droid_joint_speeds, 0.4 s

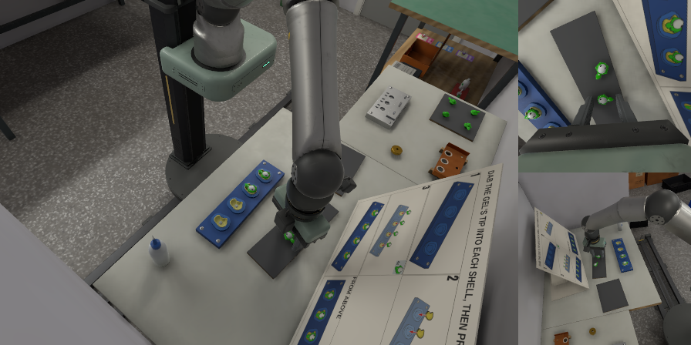R joints 24 47 -19 81 17 55 -114, 535 -357 25, 0 0 -100, 92 -39 0, 42. Torso joints 463. Base. Camera 601 -662 636, -28 52 -81, 80 59 10

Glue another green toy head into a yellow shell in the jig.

[0.00, 0.00, 0.00, 0.00, 0.00, 0.00, 0.00, 0.80, 0.000, 0.000, 0.000, 0.000]
